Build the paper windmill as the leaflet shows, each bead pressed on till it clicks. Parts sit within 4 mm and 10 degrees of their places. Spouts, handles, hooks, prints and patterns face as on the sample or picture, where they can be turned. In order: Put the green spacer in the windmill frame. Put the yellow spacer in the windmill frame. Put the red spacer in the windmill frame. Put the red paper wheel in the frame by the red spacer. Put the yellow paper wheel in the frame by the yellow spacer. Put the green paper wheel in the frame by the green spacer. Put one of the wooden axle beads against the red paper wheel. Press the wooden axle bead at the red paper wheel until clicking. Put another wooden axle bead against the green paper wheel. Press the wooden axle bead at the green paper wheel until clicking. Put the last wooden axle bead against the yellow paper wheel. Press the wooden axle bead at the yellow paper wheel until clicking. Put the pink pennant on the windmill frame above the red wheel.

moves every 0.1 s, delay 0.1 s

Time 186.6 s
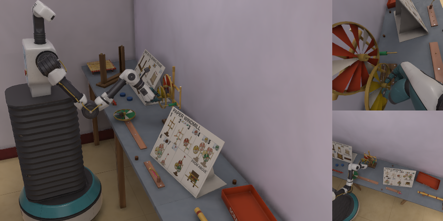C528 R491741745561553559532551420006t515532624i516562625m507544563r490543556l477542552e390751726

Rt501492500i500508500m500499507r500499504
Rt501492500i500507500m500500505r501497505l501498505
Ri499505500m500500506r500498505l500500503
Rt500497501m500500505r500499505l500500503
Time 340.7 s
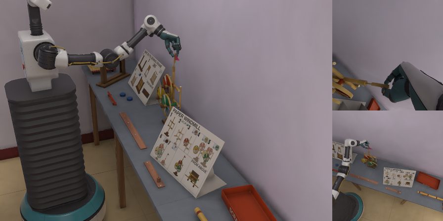C528 R513672739521576439595500532001t515535624i516557625m506544572r491540564l478539558e420679741

R497498501500502500500l501501499
R495497502500504500500
R494497502500506500500
R494497503500506500500
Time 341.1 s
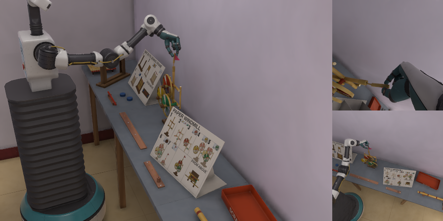C528 R512672739518576438596500528001t515535624i516557625m506544572r491540564l479540557e420679742

R495497503500506500500
R495497502500505500500
R496497501
hold
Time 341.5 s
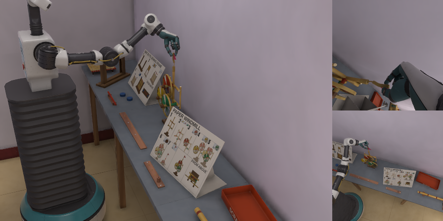C528 R511671740513577437598500521001t515535624i516557625m506544572r491540564l479540557e420676743

R498498501
hold
hold
Rt500501500i500499500
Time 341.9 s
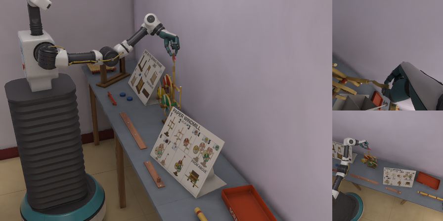C528 R511671740513577437598500521001t515535624i516557625m506544572r491540564l479540557e420676743

Rt499500500i500499500
Rt500498500i500502500
Rt500497500i500503500
hold
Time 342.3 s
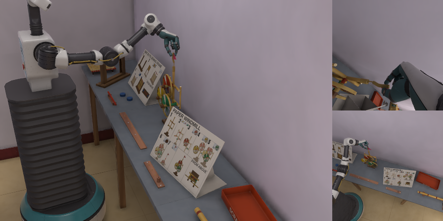C528 R511671740513576437598500521002t515533625i516558626m506544572r491540564l479540557e420676743

Rt500499500i499503500m500500501r500500501l500500501
hold
Rm500500502r500500502l500500502
R499498500t500501500
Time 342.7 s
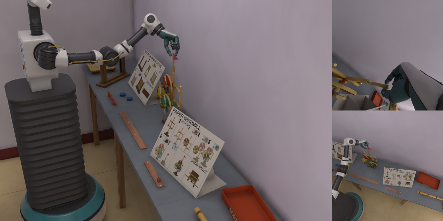C528 R511671740513576437598500521006t515532625i515561626m506544573r491540565l479540558e420676743

Rl500499501
R500498500l500499501
R501498500
hold
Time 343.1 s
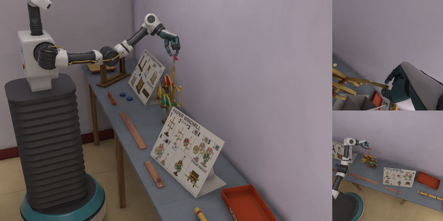C528 R511671740513576437598500521005t515533625i515561626m506544574r491540566l479539559e420676743

R500498500
R500498500
R500498500
R500498500
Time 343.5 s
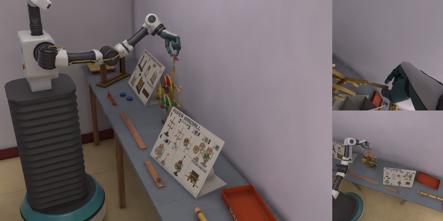C528 R512671740513576437598500521005t515533625i515561626m506544574r491540566l479539560e420675743

hold
R500498501
hold
hold
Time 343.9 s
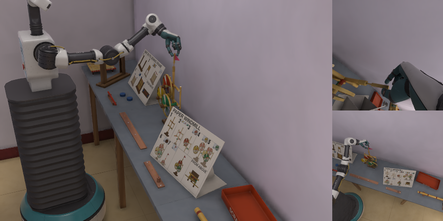C528 R513671740513577437598500521005t515533625i515561626m506544574r491540566l479539560e420674743

R499498500
hold
hold
Rt500493500i499507500
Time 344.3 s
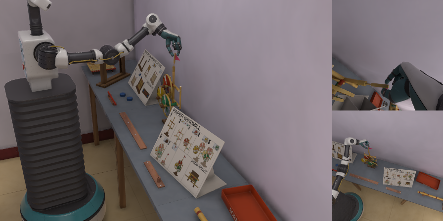C528 R513671740513577437598500521005t515533625i515561626m506544574r491540566l479539560e420674742

hold
Ri500506500
Ri500502500
hold
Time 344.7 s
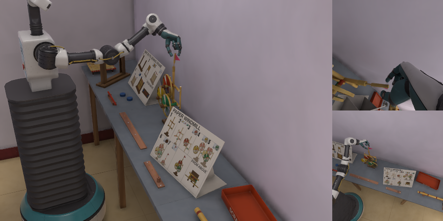C528 R513671740513577437598500521015t515526625i515567626m507544574r491540566l479539560e420674742

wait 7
R498499500
R499499500t500502500i500498500
R499499499t500504499i500497499m500500499r499500499l500500499
R499499499t500504500i500496500m500500501r499500500l500501500
Ri500498500m500500499r500500499l500500499
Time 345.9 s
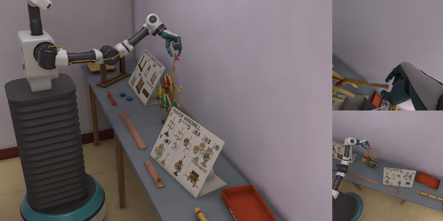C528 R513672739513576437598500521012t515528624i515565625m507544573r490540565l479539559e420674742

Rt500503500i500497500m500500501r500500501l500500501
Rt500504500i500495500
Rt500505500
Rt500504500i500495500
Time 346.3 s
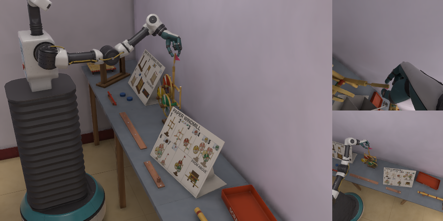C528 R513672739513577437598500521006t515532624i515561625m507544574r490540566l478539560e420674742

Rt500504500i500495500
Rt500502499i500497499l501500499
Rt500502499m500500498r500500498
Rt500503499i500497499l500500498
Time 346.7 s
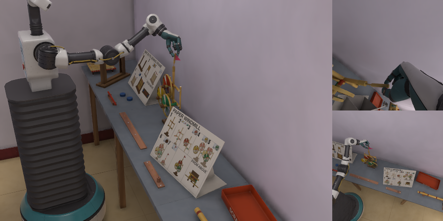C528 R513672739513576437598500521000t515535624i516557625m507544574r490540566l479539560e420674742

Rm500500498
Rr500501499
Rm500500499r500501499
Rl501500499
Rt501503500
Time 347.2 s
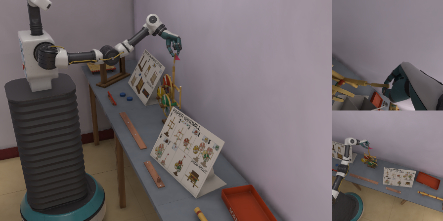C528 R513672739513576437598500521000t515535624i516557626m507544572r490541564l478539558e420674742

hold
hold
R497498501500503500500
R495497502500505500500
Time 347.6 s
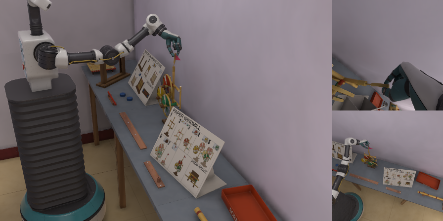C528 R513672739513576437598500521000t515536625i516557626m507544572r490541564l479539557e420674742

R494497502500506500500
R494497502500505499500
R494497502500505499500
R494497502500505500500
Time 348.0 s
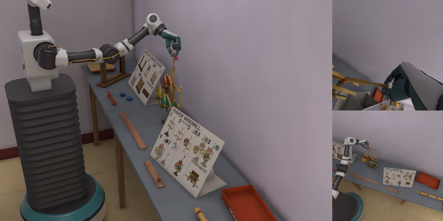C528 R512672740509577436599500514000t515536625i516557626m507544572r490541564l479539557e420673743

R496497501500504500500
hold
hold
hold
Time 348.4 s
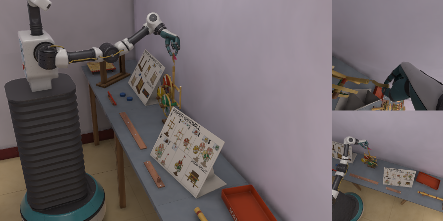C528 R511671740506577436600500509000t515536625i516557626m507544572r490541564l479539557e420671744

Rt500501500i500499500
Rt501500500i500499500
Rt500498500i500502500
Rt500496500i500504500
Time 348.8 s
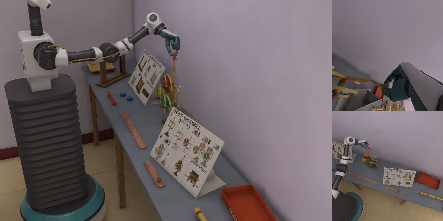C528 R511671740506577436600500509001t515535625i516558626m507544572r490541564l479539557e420671744

hold
Rm500500501
Rt500500499r500500501l500500501
Rm500500502r500500502l500500502
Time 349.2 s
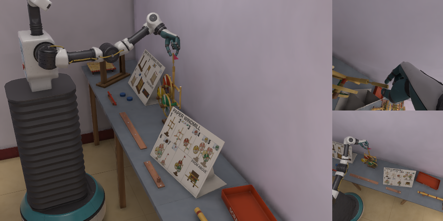C528 R511671740506577436600500509006t515531625i516561626m507544572r490541564l479539557e420671744

hold
R499498500
R500498499
R501498499r500499501
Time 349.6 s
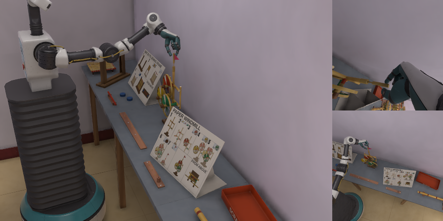C528 R511671740506577436600500509006t515532624i516561626m507544574r490541565l479539559e420671744

R501498499
hold
R500498500
R500498500
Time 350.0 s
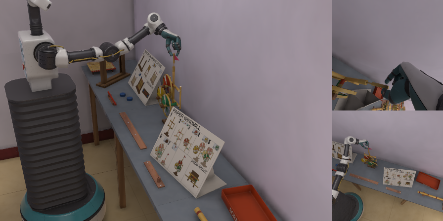C528 R512671739506577436600500509006t515532624i516562626m507544574r490540566l479539559e420670743

R500498499
R500498500
R500498500
hold
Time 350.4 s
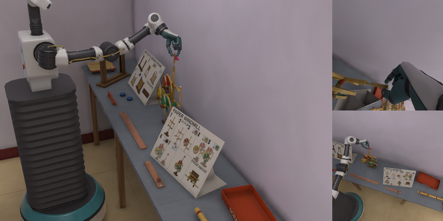C528 R513671739506577436600500509006t515532624i516562626m507544574r490540566l479539559e421669743

R499498500
hold
hold
hold
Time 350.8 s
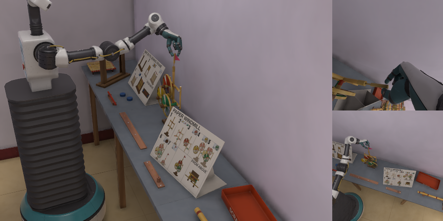C528 R513671739506577436600500509006t515532624i516562626m507544574r490540566l479539559e421668743

Rt500494500i499506499
hold
Ri499505500
hold
hold
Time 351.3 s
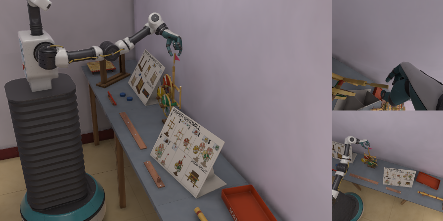C528 R513671739506577436600500509014t515526624i515567626m507544574r490540566l479539559e421668743

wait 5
R498492500
R498486500
R498479500500498500500
R497477500499494500500
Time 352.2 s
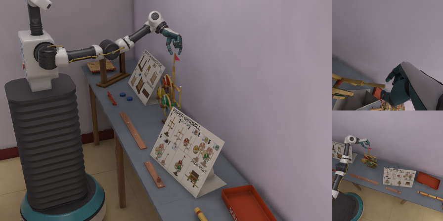C528 R513668739506577436600500509014t515526624i515567626m507544574r490540566l479539559e421666743

R497478500499489500500
R497485500500485500500
R497495499500485500500
R497503498500487500500
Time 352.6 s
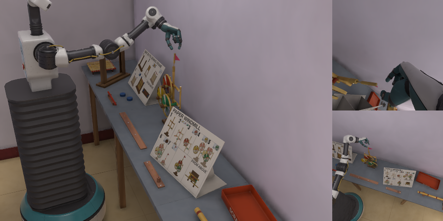C528 R513661739516576437597500525014t515526624i515567626m507544574r490540566l479539559e421666742

R498508499500493500500
R498508500
R498505501
hold
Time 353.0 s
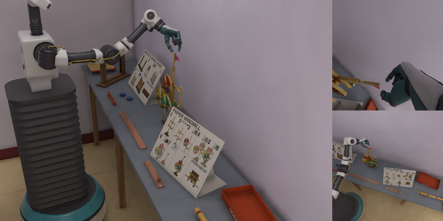C528 R513665739521576439594500533014t515526624i515567626m507544574r490540566l479539559e421673741

hold
R497502501
R497506501
R497510501
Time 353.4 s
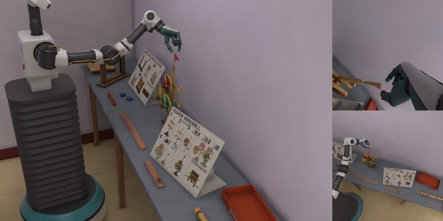C528 R513666739521576439594500533014t515526624i515567626m507544574r490540566l479539559e421674741

R498511501
R498511501
R498509501
R497504501
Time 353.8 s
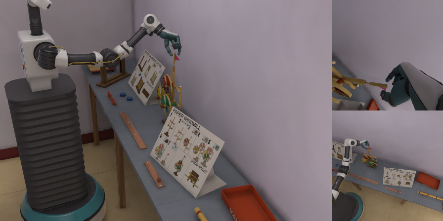C528 R513671739521576439594500533014t515526624i515567626m507544574r490540566l479539559e420678741

hold
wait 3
Rt500504501i500496500
R499498500t500502500i500496499r500500499
Rt500504500
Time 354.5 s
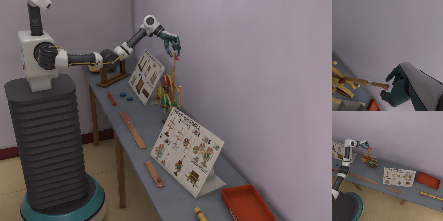C528 R513672739521576439594500533014t515527624i515567626m507544574r490540566l479539559e420680741

Ri500496499
Rt500504500i501497500
Rt500504500i500497501
Rt500504500i500497501
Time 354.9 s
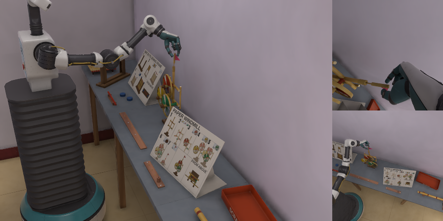C528 R513672739521576439594500533007t515531624i515562625m507544574r490540566l479539559e420680741

Rt500504500i500496500
Rt500504500i501495500
R498498501t499500500i501498500
Rt500501499i501497499m500500499l500500499
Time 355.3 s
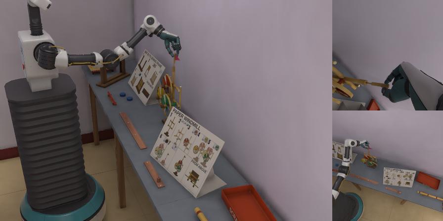C528 R513672739521576439594500533001t515535624i516558626m507544574r490540566l479539559e420680741

Rt500503499i500496499r500501499
Rm500500498r500501498
Rl500500499
Rt501502500
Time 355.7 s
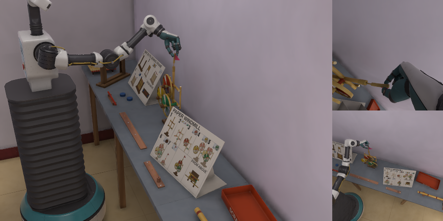C528 R513672739521576439594500533000t515535624i516557626m507544573r490541565l478539558e420680741

hold
hold
R498498501500503500500
R497497502500506500500
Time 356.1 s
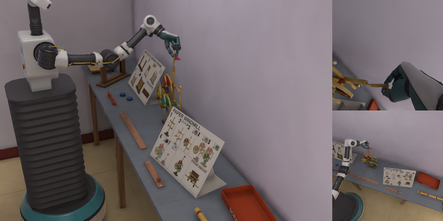C528 R513672739521576439594500533000t515535625i516557626m507544572r490541564l478539558e420680741

R496497502500508500500
R496497502500508500500
R496497502500508500500
R496497502500508500500
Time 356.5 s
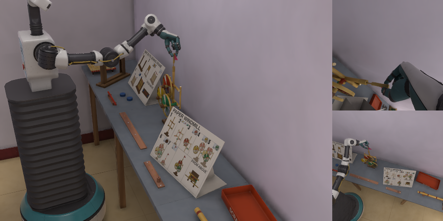C528 R512672739515576437597500524000t516535625i516556626m507544572r490541564l478539558e420677742

R496497502500509499500
R497497502500508499500
R497498502500505500500
hold
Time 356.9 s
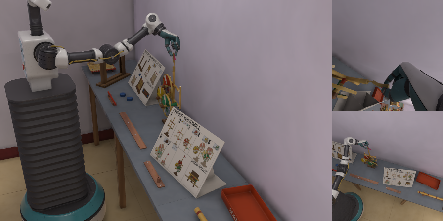C528 R511671740508577436599500512000t516535625i516556626m507544572r490541564l478539558e420673744

hold
hold
Rt500501500i500499500
Rt501500500i500499500
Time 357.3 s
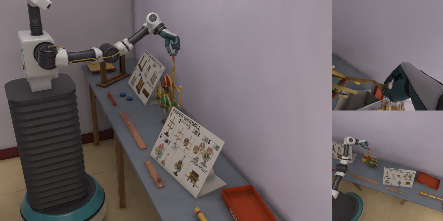C528 R511671740507577436599500511000t516535625i516556626m507544572r490541564l478539558e420672744

Rt500498500i500502500
Rt500496500i500504500
hold
Rt500499500i500504500m500500501r500500501
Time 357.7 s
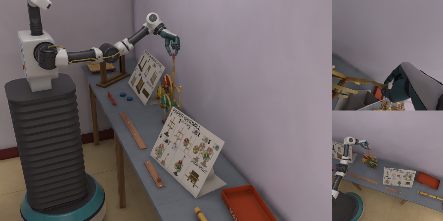C528 R511671740507577436599500511003t516533625i516558626m507544572r490541564l478539558e420672744

Rt500501500l500500501
Ri500501500m500500502r500500502
R499498500l501500502
R500498499
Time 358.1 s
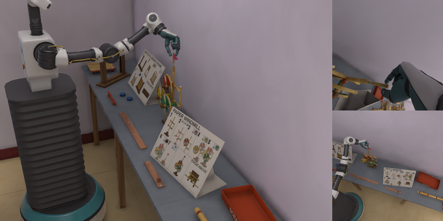C528 R511671740507577436599500511006t516532625i516562626m507544573r490541565l478539558e420672744

R501498499
hold
R500498500
R500498500
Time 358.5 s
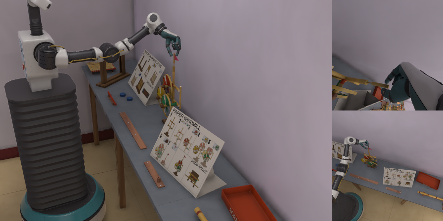C528 R512671740507577436599500511006t516532625i516562626m507544574r490541566l479539560e420671743

R500498499
R500498499
R500498500
hold
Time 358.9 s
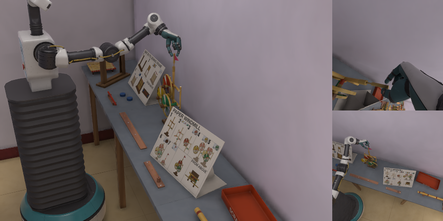C528 R512671739507577436599500511006t516532625i516562626m507544574r490541566l479539560e421670743

R499498500
R500498500
hold
hold
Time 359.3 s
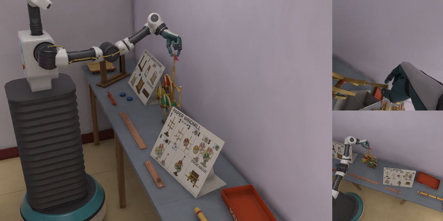C528 R513671739507577436599500511006t516532625i516562626m507544574r490541566l479539560e421669743

hold
hold
Rt499494499i499506499
hold
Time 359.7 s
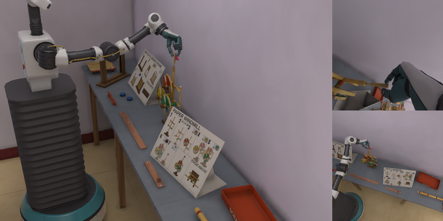C528 R513671739507577436599500511006t516532625i516562626m507544574r490541566l479539560e421669743

hold
Rt500497500
hold
hold
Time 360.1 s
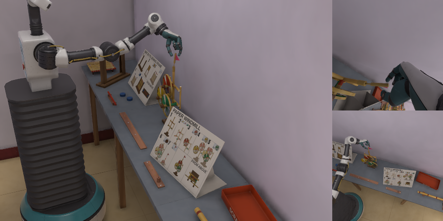C528 R513671739507577436599500511015t515526624i515567625m507544574r490541566l479539560e421669743

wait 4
R499499501
Rt500505500i500496500
R500499501
hold
R499499500t500504500i500496500
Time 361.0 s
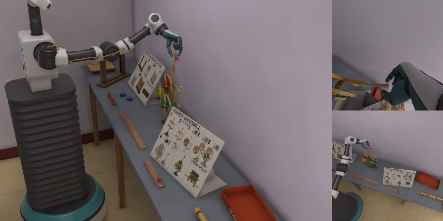C528 R514672739507577436599500511011t515529624i515565625m507544574r490541566l479539560e421669743

Rt500503500i500496500
Rt500503500i500496500
Rt500504500i501496500
Ri501496500
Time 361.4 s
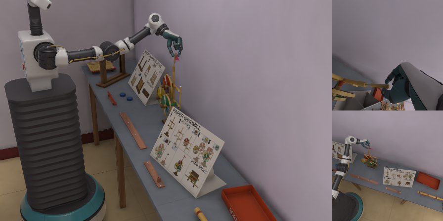C528 R514672739507577436599500511005t515533624i515561625m507544574r490541566l479539560e421668743

Rt500504500i501496500
Rt500501500i500498500
Rm499500499r500500499l500500499
Rt500503499i500497499m500500498r500500498l500500498
